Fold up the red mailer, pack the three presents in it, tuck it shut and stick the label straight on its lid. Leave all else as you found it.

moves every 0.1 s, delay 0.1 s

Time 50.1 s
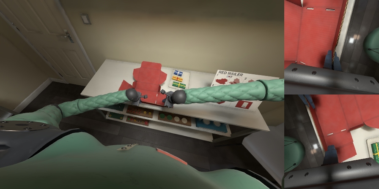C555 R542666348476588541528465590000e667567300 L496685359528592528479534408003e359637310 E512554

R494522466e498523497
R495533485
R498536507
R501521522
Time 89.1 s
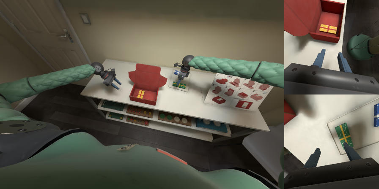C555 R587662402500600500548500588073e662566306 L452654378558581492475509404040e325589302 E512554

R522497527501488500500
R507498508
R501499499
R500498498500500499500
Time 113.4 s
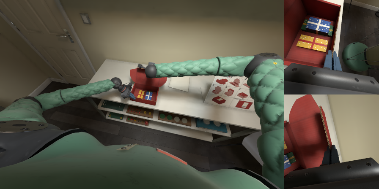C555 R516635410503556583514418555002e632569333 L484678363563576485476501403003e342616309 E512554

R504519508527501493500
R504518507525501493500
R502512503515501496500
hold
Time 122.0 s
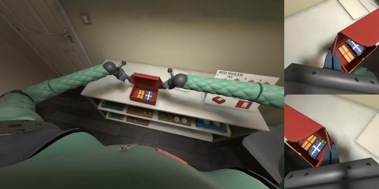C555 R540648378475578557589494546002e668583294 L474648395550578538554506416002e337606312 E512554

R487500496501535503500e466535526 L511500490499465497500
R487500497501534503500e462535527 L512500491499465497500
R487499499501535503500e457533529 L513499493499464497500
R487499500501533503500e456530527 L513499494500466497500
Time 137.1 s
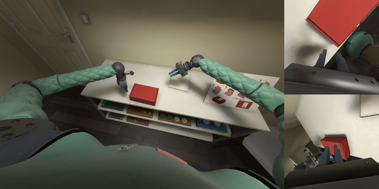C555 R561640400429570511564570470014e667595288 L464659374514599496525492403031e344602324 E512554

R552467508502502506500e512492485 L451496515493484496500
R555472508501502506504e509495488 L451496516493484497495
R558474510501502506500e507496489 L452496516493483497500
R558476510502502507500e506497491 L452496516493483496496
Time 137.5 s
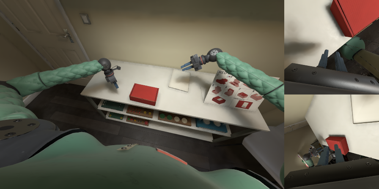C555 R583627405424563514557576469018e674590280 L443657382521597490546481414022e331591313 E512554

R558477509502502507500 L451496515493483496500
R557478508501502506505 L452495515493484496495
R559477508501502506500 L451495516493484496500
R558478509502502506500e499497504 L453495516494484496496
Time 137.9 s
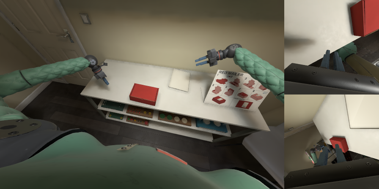C555 R608617409418555518549582469023e677588275 L422656389531594486565468431013e323581304 E512554

R559477509502502506500e499493507 L452496516493483497500
R558477509501502506504 L451496516493483497500
R558477509501502506500 L452495516493483496500
R553479508502501506500 L452495516494484496492
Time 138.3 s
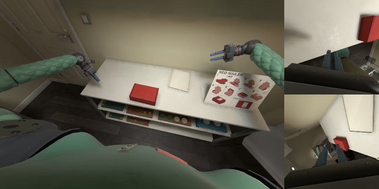C555 R634607413414547521540587470027e678585274 L400655396540591485578458453008e318574298 E512554

R534486504 L452496516494484496500
R512495501 L454495516494484497500
L471496510496490498500
R499499498500501500500 L491498502
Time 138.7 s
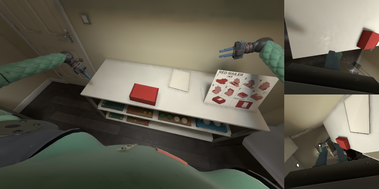C555 R646603415412543522536589471027e677584277 L381653403548587487583450476000e316570294 E512554

hold
hold
hold
hold
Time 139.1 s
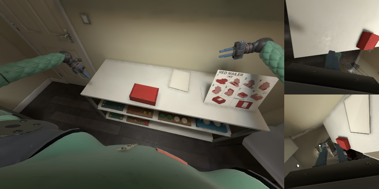C555 R646603415413543523536589471027e678584276 L380653404548586487583450477000e316570294 E512554

L501499498
L501498498
hold
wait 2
B500498500
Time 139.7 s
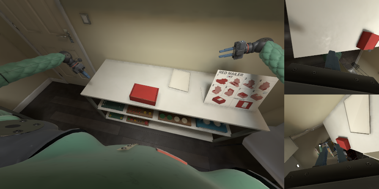C555 R646603415413543523536589471027e678584276 L380653404548587487583450477000e316570294 E512554

B501492500
B502484500
B503475500
B504467500
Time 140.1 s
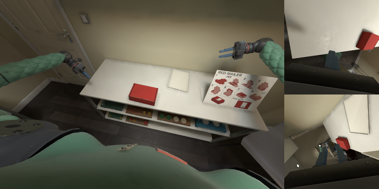C555 R647603415413543523536589471027e679584276 L381654403549586487583450477000e318570294 E512554

B505458500
B506452500
B506446500
B506442499
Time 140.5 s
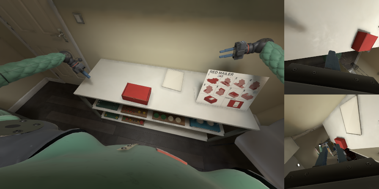C555 R647603415413543523536589471027e678585276 L381653403548587487583450477000e317570294 E512554

B507438499
B508436499
B508434500
B507436500
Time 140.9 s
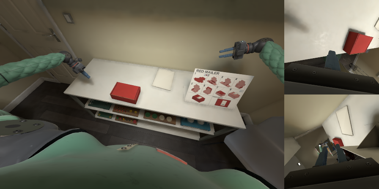C555 R646603415413543523536589471027e678584276 L381653404548587487583450477000e317570294 E512554

B507436499
L500498498 B507440499
B507444500
B506448500
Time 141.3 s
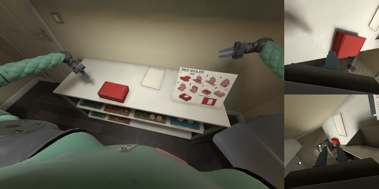C555 R646603415413543523536589471027e677584276 L380653403548587487583450477000e315570294 E512554

B505454499
B505462499
B504470500
B502478500
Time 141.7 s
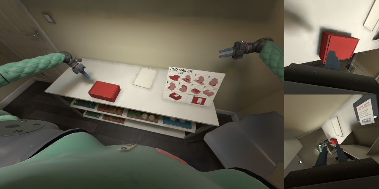C555 R645603415412542523535589471027e676584276 L380653403548587487583450477000e315570294 E512554

B501486500
hold
hold
hold
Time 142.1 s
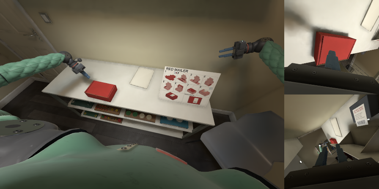C555 R645603415412543523536589471027e676584276 L379653403548587487583450477000e315570294 E512554

hold
hold
hold
hold
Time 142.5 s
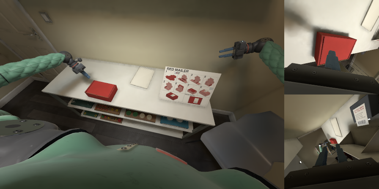C555 R646603415413543523536589471027e678584276 L380653403548586487583450477000e317570294 E512554

hold
hold
R497524494
R494549490500499501500 L501498499
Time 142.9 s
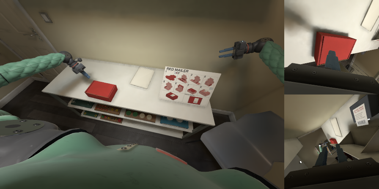C555 R646603415413543523536589471027e677584276 L380653403548587487583450477000e316570294 E512554

R493561488e491526500
R494559488500499502500e491524501
R494554491501500503500e488526504
R493552493501500505500e484530508
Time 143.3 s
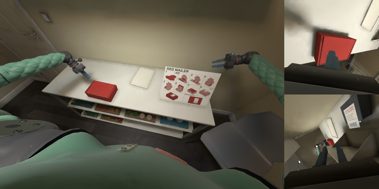C555 R643626411412541522535589471027e676594273 L381653404548587487583450477000e316570294 E512554

R493547496502500507500e482528512
R494547497502500508500
R494546498502500508500
R495541498502500508500
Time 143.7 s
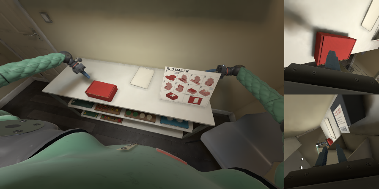C555 R640648410408532523526593473027e670606274 L380653404548587487583450477000e316570294 E512554

R497526499501500505500
hold
R501497499
hold
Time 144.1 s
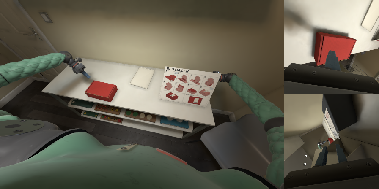C555 R638660410406525523519595475027e665613276 L381653403548587487583450477000e316570294 E512554

hold
hold
hold
R502499499
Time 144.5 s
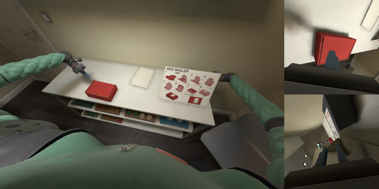C555 R639660410406525523519595475027e665613277 L381653404548587487583450477000e316570294 E512554

hold
hold
hold
R496508500501500504500
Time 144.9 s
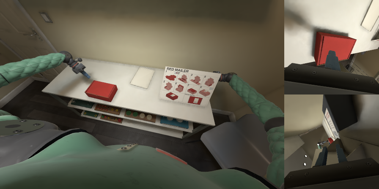C555 R639660410406525523519595475027e665613277 L381653404548587487583450477000e316570294 E512554

R492518501502500508500
R489523501502500509500e471527518
R489520501502500509500e471525518
R487513502501500506500e476516518
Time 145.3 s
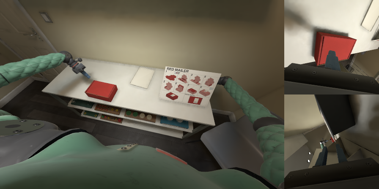C555 R635667411404515523509597477027e659620280 L381653404548587487583450477000e317570294 E512554

R486505504501500504496e481509516
R485500506501500503500e482509516
R485500506e481511515
R490499504500500501500e484508513
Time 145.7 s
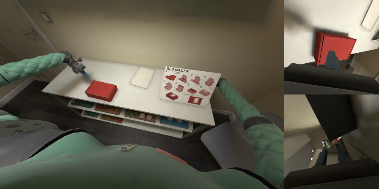C555 R629670413403508523503598478023e653625283 L381653403548587487583450477000e316570294 E512554

hold
hold
R501499499500500500476
hold
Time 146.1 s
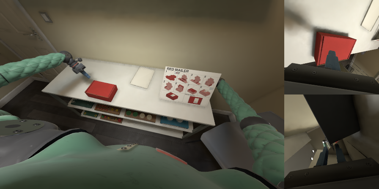C555 R628670414403508523503598478013e650628284 L381653403548587487583450477000e317570294 E512554

hold
R500501498
hold
hold
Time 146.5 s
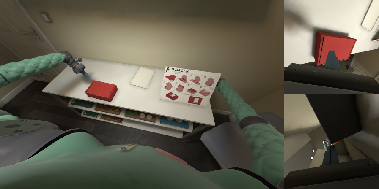C555 R628670414403507523502598479000e650628284 L381653404548587487583450477000e317570294 E512554

hold
R501489495
R502477494
R507465494
R512458499e511484502
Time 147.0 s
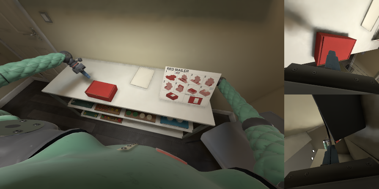C555 R628666413403508523503598478000e653627281 L381653403548587487583450477000e317570294 E512554

R518454508500500499500e507478513
R521453515500500498500e503475522
R521450516500500498500e502474524
R518449513499500498500e504474520
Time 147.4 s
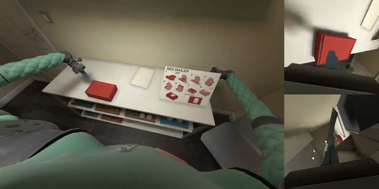C555 R635647417403510524504597478000e658619283 L381653404548587487583450477000e316570294 E512554

R511443509499500497500e507474514
R504438505500500497500e509474509
R500436502500500497500
R497440500500500497500
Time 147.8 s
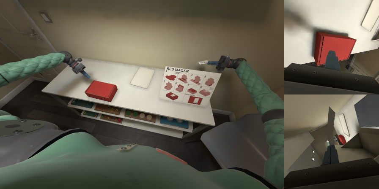C555 R639623421404514523508597477000e663607284 L381653403548587487583450477000e316570294 E512554

R485451499500500498500
R473463496
R458478491500501501500e502503494
R449490488501501502500e500510491
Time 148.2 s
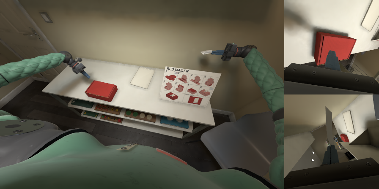C555 R633602422404517523512596476000e668601283 L381653404548587487583450477000e316570294 E512554

R443496485501501503500e497515492
R438498485501501503500e494518494
R437498485501501503500e493517497
R439499486501501503500e491517500
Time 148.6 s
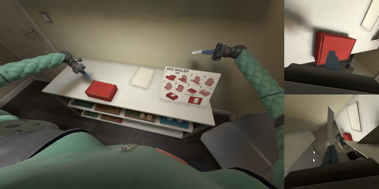C555 R608600416404515525509597477000e669606276 L381653404548587487583450477000e316570294 E512554

R439499486500501503500e490516503
R438499485500500503500e489515505
R440498485501500503500e488514507
R440498485501501503500e486515509
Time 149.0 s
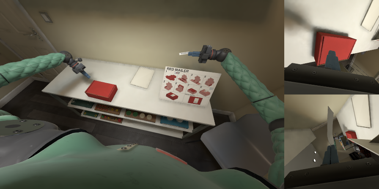C555 R581599411404511526505597477000e667612275 L381653404548587487583450477000e317570294 E512554

R438498484501501503500e484515511
R439498485501501503500e483514513
R439498486501501503500e482513516
R439499486
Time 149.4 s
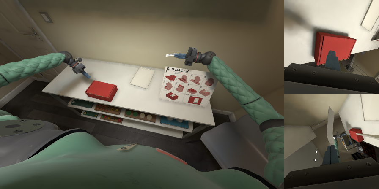C555 R554599405404506528500598479000e662618277 L381653404548587487583450477000e317570294 E512554

R441499486501501502500
R440500485501501503500
R440504485e477511521
R440507485500500502500e477508523
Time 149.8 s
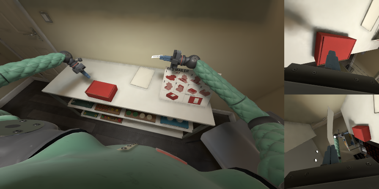C555 R528599399404503529496598480000e655623284 L381653404548587487583450477000e317570294 E512554

R442511486e475508523
R442516486e473508524
R444519486e473508523
R443522485e470509524
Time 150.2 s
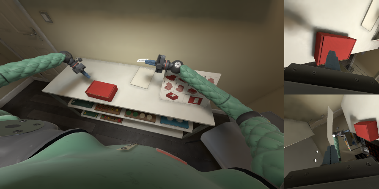C555 R502605394404501529495598480000e646625293 L381653404548587487583450477000e317570294 E512554

R444523486e468508524
R444523486e467506525
R444524486e466504526
R444524486
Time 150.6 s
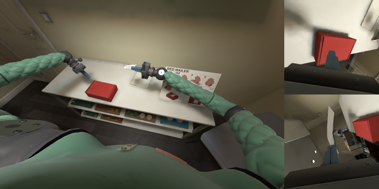C555 R477615388404501529494598480000e635628302 L381653403548587487583450477000e317570294 E512554

R444523486
R443523485
R444522486
R444522486e456477540
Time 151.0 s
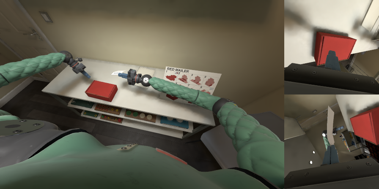C555 R452626383404501529494598480000e621625315 L382653403548587487583450477000e318570294 E512554

R444523486e450486533
R445524486
R445524486
R452526487
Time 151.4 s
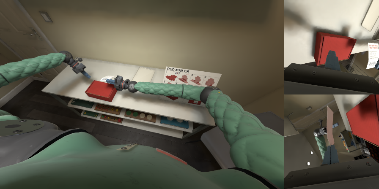C555 R428637377404501529494598480000e601618329 L382653403548587487583450477000e318570294 E512554

R468535490e460531490
R486540494e475528487
R496527497
hold
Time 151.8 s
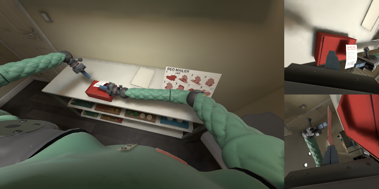C555 R413653374404501529495598480000e587628327 L383653403548587487583450477000e319570294 E512554

R502498499
R501498497
hold
R501498500500501500500
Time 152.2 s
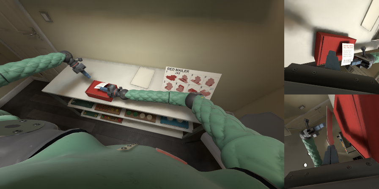C555 R413655374404501529495598480000e586629326 L382653403548587487583450477000e318570294 E512554

R502498502
R502499502
R501499502501501500500 L503499498
R501500501 L517503495501500502500
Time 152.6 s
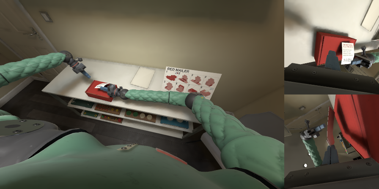C555 R413656375405501530495598480000e586629326 L382653403548587487583450477000e318570294 E512554

R501501499500501500500 L532508492501500503500
R501504497 L539510491501500504500
R502507494 L540511491501499504500
R502510493 L539511491501499504500
